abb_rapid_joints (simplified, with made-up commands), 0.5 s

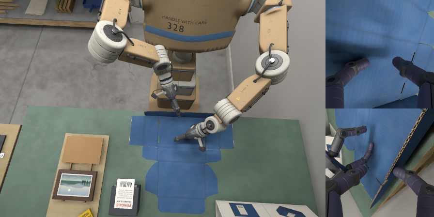R joints 105 2 -128 122 -42 -54 -6, 411 -26 87, 65 37 -66, -61 -25 -75, 41, tips 0 -28 146, 0 29 147. L joints 91 1 -122 55 -31 20 -91, 533 5 28, 18 -47 -86, 29 -81 50, 36, tips 0 28 146, 0 -24 146. Torso joints 531. Base. Camera 623 -84 824, -29 -2 -96, -7 100 1
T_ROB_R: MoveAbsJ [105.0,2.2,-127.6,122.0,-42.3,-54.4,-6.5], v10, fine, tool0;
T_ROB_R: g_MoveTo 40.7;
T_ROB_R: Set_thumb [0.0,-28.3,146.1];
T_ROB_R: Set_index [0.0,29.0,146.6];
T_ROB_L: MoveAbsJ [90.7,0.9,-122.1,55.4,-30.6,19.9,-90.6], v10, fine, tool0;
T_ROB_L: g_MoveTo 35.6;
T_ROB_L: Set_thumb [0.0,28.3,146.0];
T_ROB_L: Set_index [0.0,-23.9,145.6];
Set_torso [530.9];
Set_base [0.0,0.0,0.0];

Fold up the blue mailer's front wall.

T_ROB_R: MoveAbsJ [105.2,9.0,-126.6,101.9,-28.6,-16.7,-48.9], v200, fine, tool0;
T_ROB_R: g_MoveTo 28.1;
T_ROB_R: Set_thumb [0.0,-28.4,146.1];
T_ROB_R: Set_index [0.0,16.8,144.6];
T_ROB_L: MoveAbsJ [89.8,1.2,-122.2,55.5,-30.2,19.5,-90.8], v10, fine, tool0;
T_ROB_L: g_MoveTo 62.7;
T_ROB_L: Set_thumb [0.0,28.5,146.1];
T_ROB_L: Set_index [0.0,-51.3,148.9];
Set_torso [531.9];
